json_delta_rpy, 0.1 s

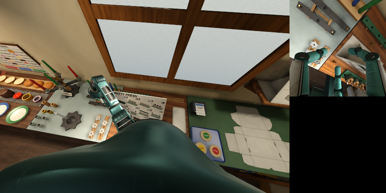R 412 397 212, 6 -5 -100, 16 -99 6, 64, tips 0 -40 152, 35 20 152, -35 20 152. Base. Camera 94 11 887, 51 9 -86, 17 -99 0

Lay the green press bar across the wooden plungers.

{"arm": {"position": {"x": 0.3, "y": 0.0, "z": -0.1}, "grip": 0.43}, "base": {"forward": 22.1, "left": 0.0, "turn_left": 0.0}}
